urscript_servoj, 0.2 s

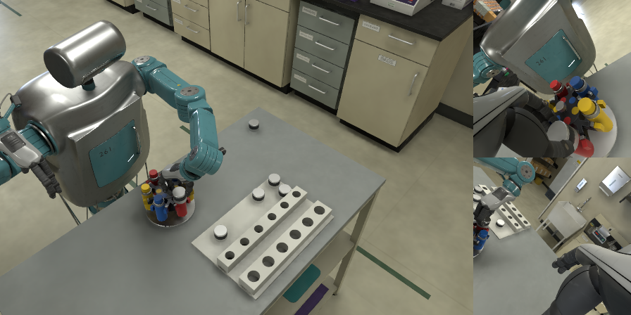R joints 144 77 -59 131 115 -115 60, 299 -314 322, 0 0 -100, 100 -1 0, 96, tips 15 -12 123, 21 106 124, 4 106 125. L joints 110 -12 -87 37 128 -114 -111, 478 -46 139, -1 -1 -100, 99 17 -1, 30, tips 22 -23 124, 21 -69 126, 3 -68 124. Torso joints 209. Base. Camera 1035 -568 1016, -40 59 -70, 83 56 1
servoj([2.5086, 1.3476, -1.0260, 2.2946, 2.0144, -2.0130, 1.0558]) # right
rq_move(0) # right
set_thumb([0.015, -0.012, 0.123]) # right
set_index([0.021, 0.106, 0.124]) # right
set_middle([0.004, 0.106, 0.125]) # right
servoj([1.9252, -0.2141, -1.5110, 0.6378, 2.2377, -1.9907, -1.9443]) # left
rq_move(175) # left
set_thumb([0.022, -0.023, 0.124]) # left
set_index([0.021, -0.069, 0.126]) # left
set_middle([0.003, -0.068, 0.124]) # left
set_torso([0.209])
set_base([0.000, 0.000, 0.0000])

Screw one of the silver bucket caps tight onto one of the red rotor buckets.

servoj([2.5016, 1.3539, -1.0295, 2.2995, 2.0094, -2.0060, 1.0519]) # right
servoj([1.9635, -0.2806, -1.6568, 0.5310, 2.3339, -2.0260, -2.0957]) # left
rq_move(215) # left
set_thumb([0.014, -0.050, 0.115]) # left
set_index([0.021, -0.049, 0.120]) # left
set_middle([0.004, -0.062, 0.123]) # left
set_torso([0.210])
set_base([0.000, 0.000, -0.0002])
